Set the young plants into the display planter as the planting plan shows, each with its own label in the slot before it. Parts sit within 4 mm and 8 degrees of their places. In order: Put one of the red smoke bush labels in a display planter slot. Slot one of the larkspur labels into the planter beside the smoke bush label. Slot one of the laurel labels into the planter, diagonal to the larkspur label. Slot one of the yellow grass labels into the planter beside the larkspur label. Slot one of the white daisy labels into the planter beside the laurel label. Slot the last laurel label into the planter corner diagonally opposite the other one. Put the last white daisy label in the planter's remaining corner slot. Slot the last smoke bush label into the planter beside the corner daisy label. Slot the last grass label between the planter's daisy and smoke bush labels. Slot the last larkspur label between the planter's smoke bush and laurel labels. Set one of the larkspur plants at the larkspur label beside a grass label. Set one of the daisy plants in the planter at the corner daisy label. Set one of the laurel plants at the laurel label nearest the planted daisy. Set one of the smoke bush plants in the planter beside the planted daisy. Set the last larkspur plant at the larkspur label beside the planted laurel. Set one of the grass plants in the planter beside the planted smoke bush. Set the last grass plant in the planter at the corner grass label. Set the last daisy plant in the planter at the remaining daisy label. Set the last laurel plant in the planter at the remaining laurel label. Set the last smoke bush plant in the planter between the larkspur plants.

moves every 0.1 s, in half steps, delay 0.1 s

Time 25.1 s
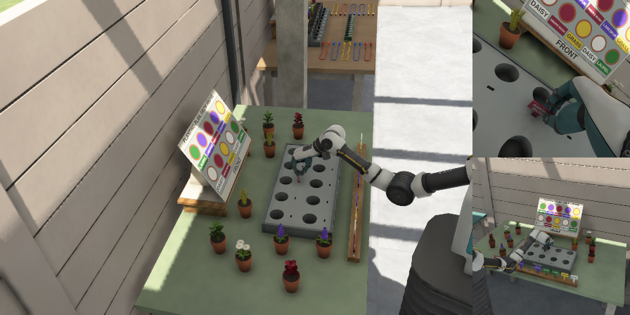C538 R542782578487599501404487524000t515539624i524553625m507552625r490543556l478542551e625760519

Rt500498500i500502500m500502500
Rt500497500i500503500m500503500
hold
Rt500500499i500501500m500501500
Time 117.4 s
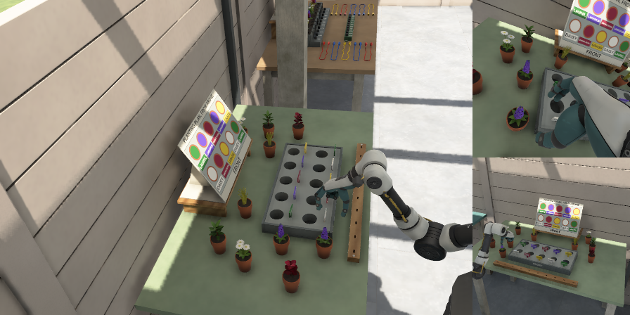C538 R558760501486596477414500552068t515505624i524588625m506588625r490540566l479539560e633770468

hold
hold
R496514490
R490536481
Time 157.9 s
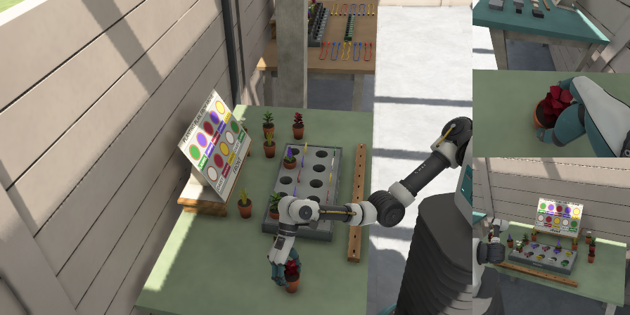C538 R519787456524594475428500431052t516512625i524579625m506580626r490540562l479539556e601755493

R491412505r500500497l500500498
R481400516t500511499l500500498
R470394531
R464404548r500501498l500501498
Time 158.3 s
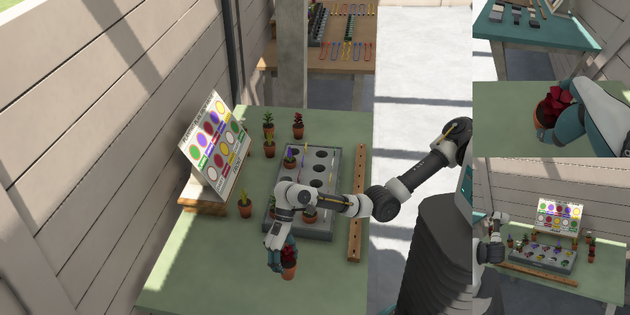C538 R516770458523594475428499431052t515512625i523579625m506579626r490540559l479540553e597749493

R460414564
R462430580
R467442593r499501499l500501499
R479458601
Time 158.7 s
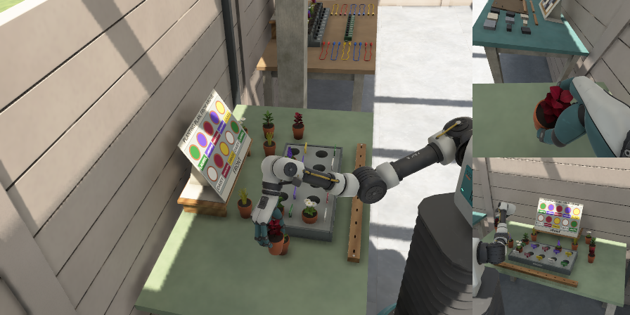C538 R507754473524594475428500431052t515512625i523579625m506579626r490541557l479541552e588736502

R494472607
R515482607r500501499
R535486607502500501500
R551490600
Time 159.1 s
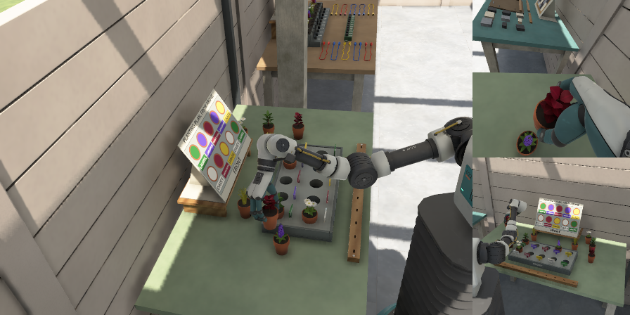C538 R507749495523594475428500431052t515512625i523579625m506579626r490542557l478541551e585732516

R563490596
R572492589
R578494585
R579498583
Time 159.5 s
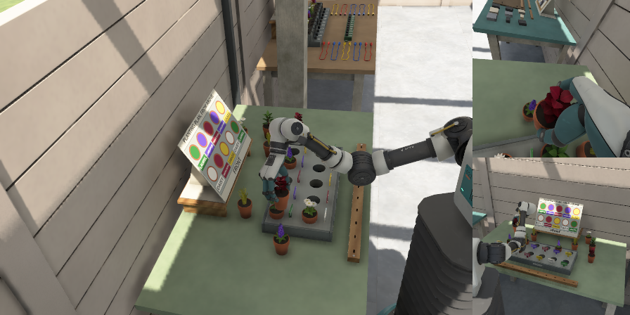C538 R519748515523594476428499431052t515512625i523579625m506579626r490542556l478541551e590743531

R581504582
R582514580
R581526577
R575540571
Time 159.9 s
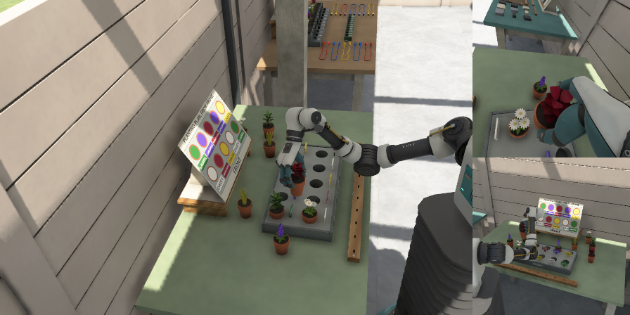C538 R535750532523594476428500431052t515512625i523579625m506579626r490542556l478541551e602751552

R572556563
R558568549
R543574532
R526566517
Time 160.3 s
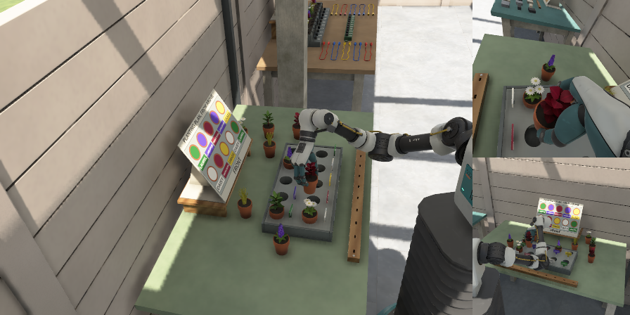C538 R548763544523594476428500431052t515512625i523579625m506579626r490542556l478541551e621754573

R513550505
R504532500
hold
R503500499
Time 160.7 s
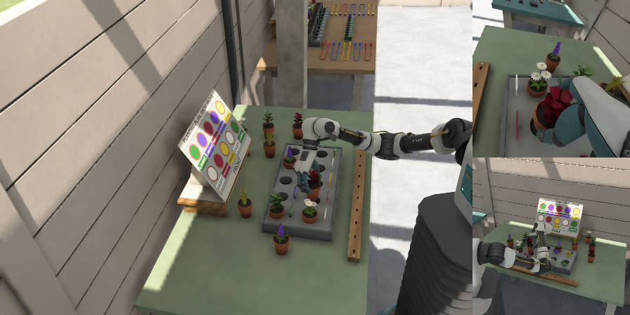C538 R550773546523594476428500431052t515512625i523579625m506579626r490542556l478541551e629757576

hold
hold
R501508498
R501522496
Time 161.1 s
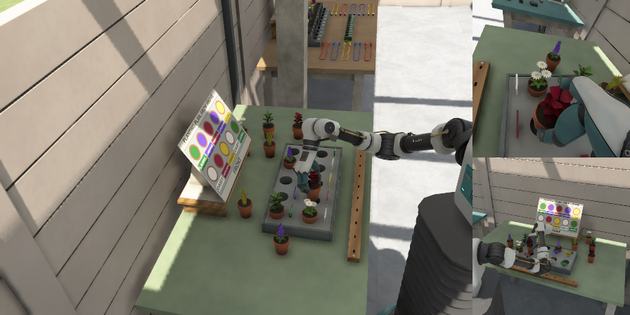C538 R550773546523594476428500431052t515512625i523579625m506579626r490542556l478541551e629757576

R503534497
R505538498
R505536498
R503528497
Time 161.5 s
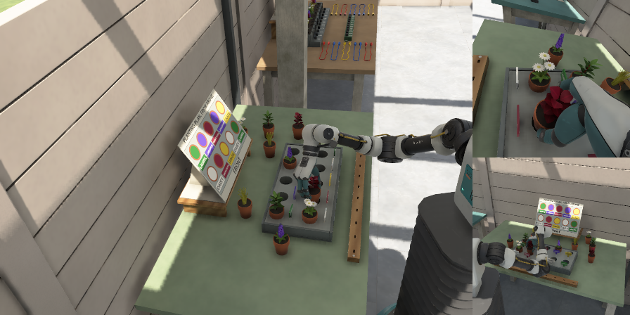C538 R551781546524594476428500431052t515512625i523579625m506579626r490542556l478541551e631759575

R503518499
R503512499t501508500i500496500m500496499
R501506498t500503500i500499500m500498500
Rt500499500i500501500m500501500
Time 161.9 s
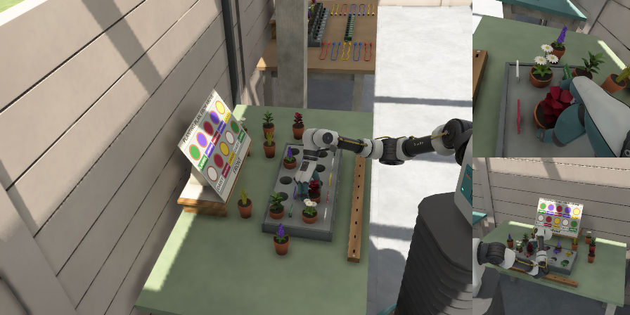C538 R551785546523594476428500431053t515511625i524579626m506579626r490542556l478541551e632761574

Rt500497500i500504500m500504500
Rt500496500i500505500m500505500
hold
Rt500499500i500503500m500503500r500499501l500499501
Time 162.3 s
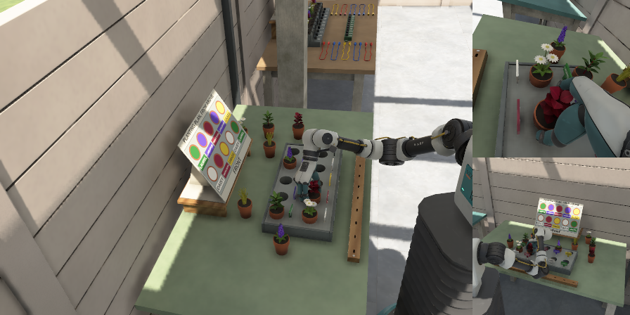C538 R550785546523594476428500431060t515508625i524583626m506584626r490542556l478541551e632762573

Rr500497503l501498503
Rt500501500r500499506l500498505
Rr500499505
hold
R503496499r500500502l501500502
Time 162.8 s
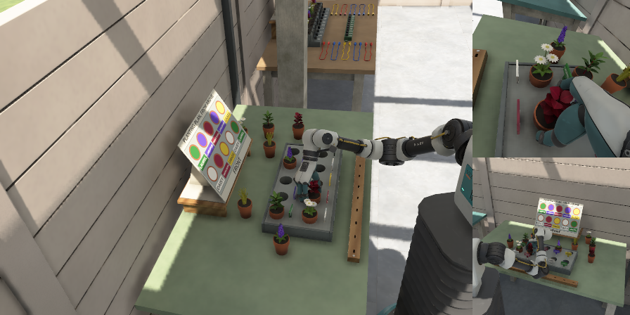C538 R550785546523594476428500431062t515508625i524585626m506586626r490540561l478539555e632762573

Rr500500502
Rr500500502l501500502
R499486502t500497500i500503500m500503500r500500502l500500502
R493466508r500500502
R483440517500502500500t500498500
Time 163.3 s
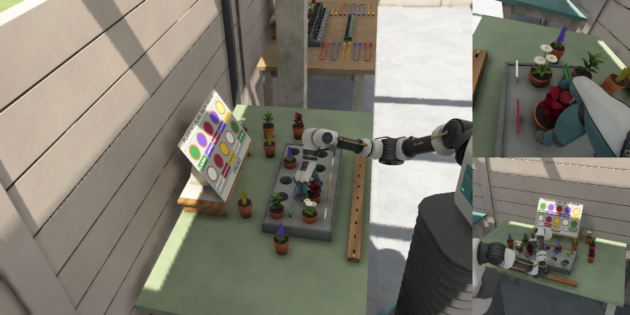C538 R550784546523594476428500431065t515507625i524586626m506587626r490540565l479539558e632761573

R473418524502508501500l500500501
R464404520502514501500
R455404506502518501500
R445418480504522501500
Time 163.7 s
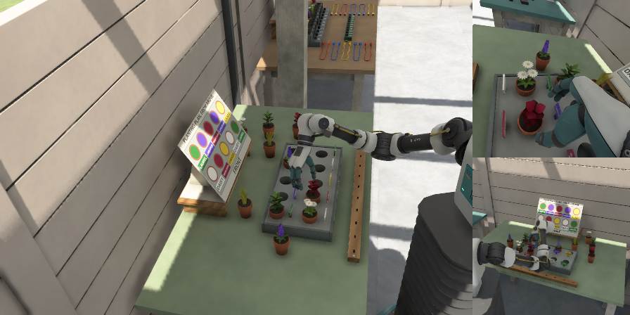C538 R544768551521594475423500436067t515506625i524588626m506588626r490540566l478539559e625755574

R439438452504524501500
R437462425504524501500
R437484408503526503500
R437496398503526503500
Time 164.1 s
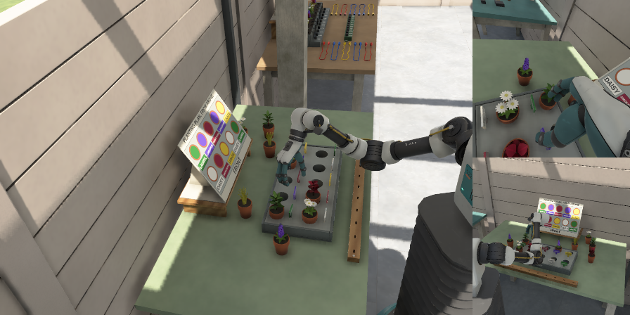C538 R531757540517595473414501449067t515506625i524588626m506588626r490540566l478539560e610755562

R440504396503526503500
R443506400504526501500
R447506406504526501500
R455504418504522501500
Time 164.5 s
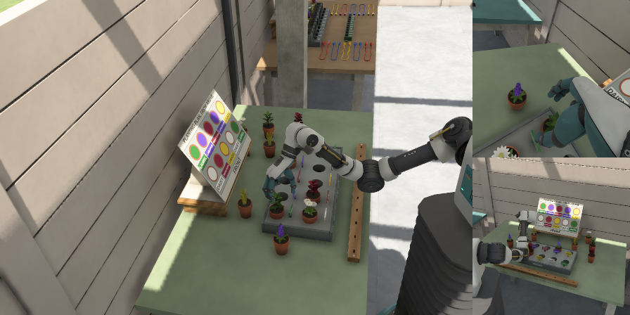C538 R518759520511595472406501466067t515506625i524588626m506588626r490540566l478539560e601758537

R467504437503516503500
R481502460503510503500
R492500482
hold
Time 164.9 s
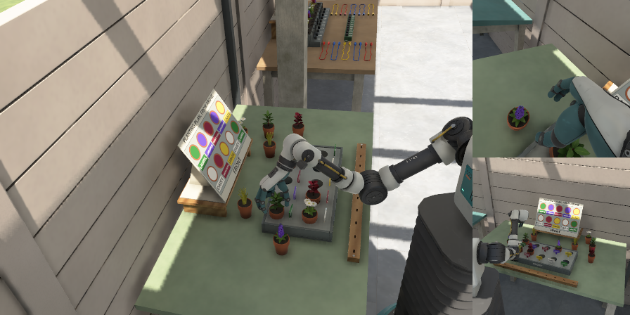C538 R512760509507596473403500476067t515506625i524588626m506588626r490540566l478539560e597757521

hold
hold
R504516489
R506538479
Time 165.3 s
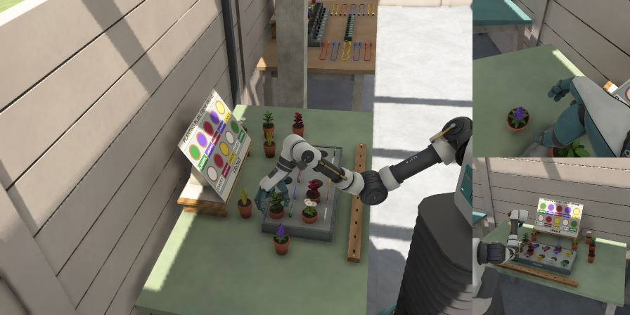C538 R511760509506596473403500476067t515506625i524588626m506588626r490540566l478539560e597757520

R511562468
R511572461
R512576459
R511572461
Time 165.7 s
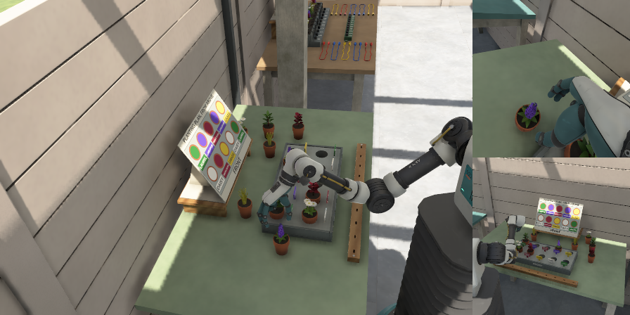C538 R513773503507596473403500476067t515506625i524588626m506588626r490540566l478539560e602763516

R508560469
R508546475
R506532481
R505520487t500505500i500495500m500494500
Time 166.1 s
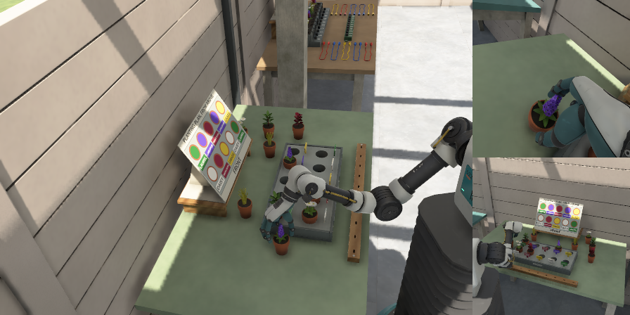C538 R514785497507596473403500476067t515506625i524588626m506588626r490540566l478539560e607768511

R503510493t500511500i500489500m500488500
Ri500489500m500488500
R503498497t500505500i500488500m500488500
Rt500501499i500500499m500499499
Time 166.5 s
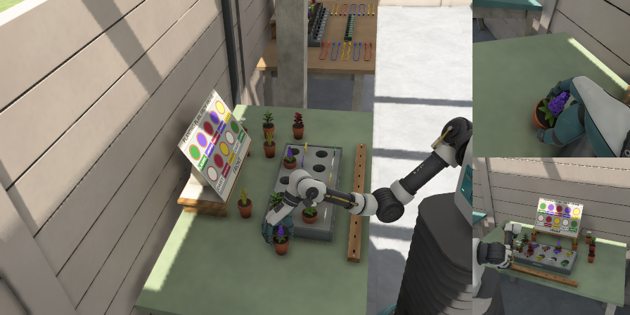C538 R514788496506596473403500476053t515512625i524579626m506580626r490540566l478539560e609769510

Rt501507499i499500499m500498498r500500499l501500499
Rt501513499i499500499m500498498r500500497l501500497
R501496498i499497500
R501484498i500494500m500494499r500500497
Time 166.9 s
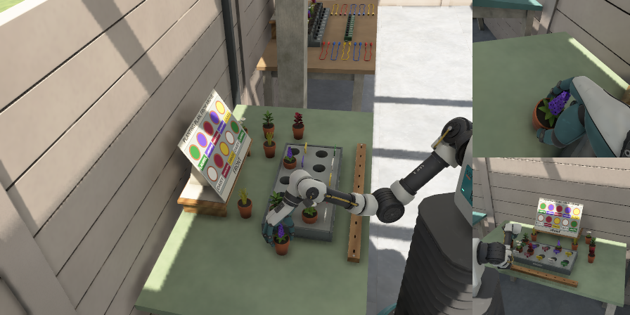C538 R515788496507596473403500476052t515512624i524580625m506580625r490540564l479539558e609769510

R501464498t500510499m500493499r500500497l501500498
R502436501l501501498
R503412503r500500497l501501498
R504394510r500500497l500500498
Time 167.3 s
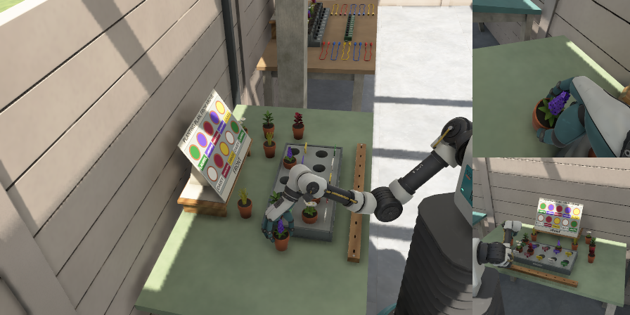C538 R515780496506596473403500476052t515512624i524579625m506579625r490540561l479540555e607767510

R505388519
R506390535r500501497l500500498
R507394548
R509404564501500498500
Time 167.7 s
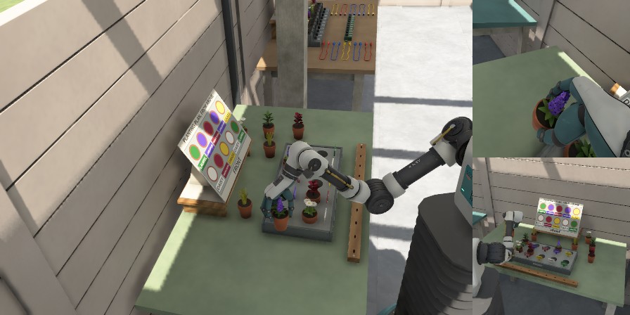C538 R515758501506596473403500476052t515512624i524578625m506579625r490540558l479540553e600760513

R509418579r499501499l500501499
R511440592
R512458604
R514476611r500502499l500501499
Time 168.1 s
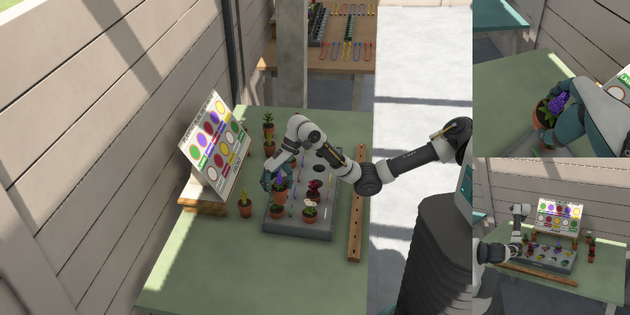C538 R516744518507596474403500476052t515512624i524578625m506579625r490541557l478541552e594752526

R516494612
R515516607
R512538600
R510560584
